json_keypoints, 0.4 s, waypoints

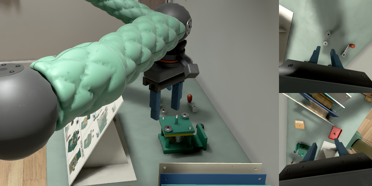R 789 -110 311, 0 0 -100, -77 -64 0, 58. L 857 412 99, 0 0 -100, 93 37 0, 34. Camera 647 -1041 845, 8 88 -46, 100 -7 2
{"right": {"points": [789.4, -110.3, 431.0, 818.9, -85.0, 310.9, 758.8, -135.5, 311.1]}, "left": {"points": [856.7, 412.7, 219.2, 882.3, 422.4, 99.2, 831.8, 402.2, 99.1]}}

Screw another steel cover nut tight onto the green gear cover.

{"right": {"points": [789.5, -111.0, 432.1, 819.1, -85.6, 312.1, 759.1, -136.0, 312.2]}, "left": {"points": [847.2, 448.0, 197.2, 867.1, 466.3, 77.1, 828.0, 428.5, 77.2]}}
